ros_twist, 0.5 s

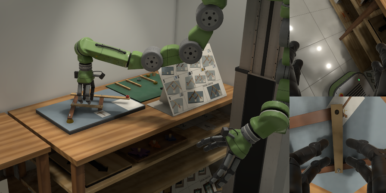R 436 -605 81, 0 0 -100, 78 63 0, 28, tips 18 -22 146, 18 21 146, -18 22 146, -18 -22 146. L 522 192 138, 41 -55 -73, -52 -80 31, 126, tips 18 74 147, 18 -74 147, -18 -74 147, -18 74 147. Base. Camera 1431 844 809, -64 -67 -38, -73 68 2

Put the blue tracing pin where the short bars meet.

right_twist: {linear: {x: 0.000, y: 0.001, z: 0.068}, angular: {x: 0.00, y: 0.00, z: 0.00}}
right_gripper: {position: 0.030}
right_thumb: {thumb_x: 0.000, thumb_y: -0.003, thumb_z: 0.002}
right_index: {index_x: 0.000, index_y: 0.005, index_z: 0.002}
right_middle: {middle_x: 0.000, middle_y: 0.005, middle_z: 0.002}
right_ring: {ring_x: 0.000, ring_y: -0.005, ring_z: 0.002}
left_twist: {linear: {x: 0.000, y: 0.000, z: 0.000}, angular: {x: 0.00, y: 0.00, z: 0.00}}
left_gripper: {position: 0.126}
left_thumb: {thumb_x: 0.000, thumb_y: 0.000, thumb_z: 0.000}
left_index: {index_x: 0.000, index_y: 0.000, index_z: 0.000}
left_middle: {middle_x: 0.000, middle_y: 0.000, middle_z: 0.000}
left_ring: {ring_x: 0.000, ring_y: 0.000, ring_z: 0.000}
cmd_vel: {linear: {x: 0.000, y: 0.000}, angular: {z: 0.000}}
